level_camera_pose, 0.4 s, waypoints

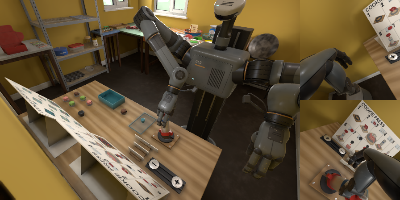R 94 512 499, -1 100 3, -57 2 -82, 69, tips 18 2 123, 27 87 125, 6 87 124, -13 40 66. L 325 423 236, -3 100 -5, 49 6 87, 60, tips 17 -8 124, 27 -85 124, 6 -84 125, -13 -40 67. Base. Camera 647, 1 62 79, 100 -2 0
R524628375499600503443502418069t500500500i500500500m500500500r500500500 L581606309497600495549506587060t500500500i500500500m500500500r500500500 B500500500

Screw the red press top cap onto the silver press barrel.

R524628375500600502502502400067t499502501i500501500r500500501
